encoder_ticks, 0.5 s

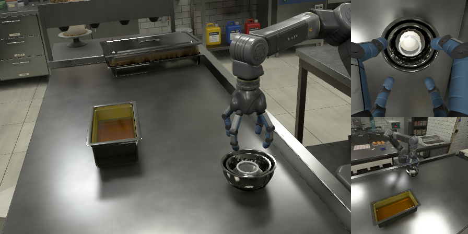R joints 80 40 100 103 141 -85 78, 432 -53 149, 1 0 -100, -62 78 0, 98, tips 0 -57 146, 57 0 147, 0 56 147, -56 0 147. Camera 775 889 684, -14 -90 -42, -98 18 -7
2957,2500,3183,3225,3650,1076,2931,98,0,-57,146,57,0,147,0,56,147,-56,0,147

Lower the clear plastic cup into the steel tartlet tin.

2958,2479,3213,3161,3676,1012,2912,105,0,-61,146,61,0,147,0,60,147,-60,0,147
